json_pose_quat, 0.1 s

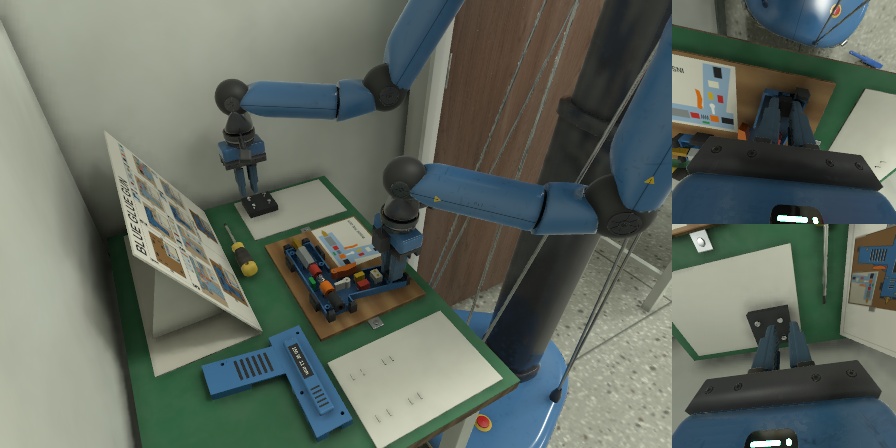R 545 -338 862, 0 0 -100, 99 11 0, 18. L 332 4 819, 0 -4 -100, -11 99 -4, 17. Base. Camera 661 542 1432, -28 -73 -62, -93 37 -1
{"right": {"position": [0.545, -0.338, 0.862], "rotation": [0.000, -0.668, -0.744, -0.001], "gripper": 0.018}, "left": {"position": [0.332, 0.004, 0.819], "rotation": [0.001, -0.055, 0.998, -0.020], "gripper": 0.017}, "base": [0.000, 0.000, 0.000]}

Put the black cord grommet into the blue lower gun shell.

{"left": {"position": [0.332, 0.002, 0.818], "rotation": [0.000, -0.054, 0.999, -0.002], "gripper": 0.010}}
